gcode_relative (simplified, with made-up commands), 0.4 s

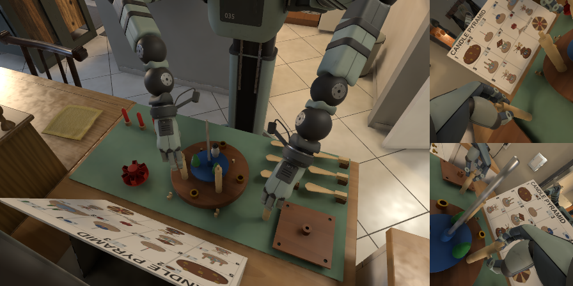R 626 -7 119, 6 5 -100, 87 49 8, 28, tips 12 19 104, 20 60 105, 5 60 106, -8 34 55. L 650 247 105, 6 -2 -100, -96 26 -7, 9, tips 13 -28 104, 20 -50 105, 5 -49 105, -8 -33 53. Base. Camera 968 244 646, -61 -25 -75, -36 93 -2

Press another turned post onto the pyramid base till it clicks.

T1 G91 G1 X-46.5 Y-63.8 Z18.8 A-0.3 B0.2 C-6.9 S28.8
T1 M100 (thumb) 0.1 -1.2 0.0
T1 M100 (index) 0.0 1.2 0.2
T2 G91 G1 X-48.1 Y-50.2 Z40.5 A0.8 B-0.8 C0.0 S0.0
T2 M100 (middle) 0.2 1.4 -0.3
T2 M100 (ring) 0.0 0.0 -1.5
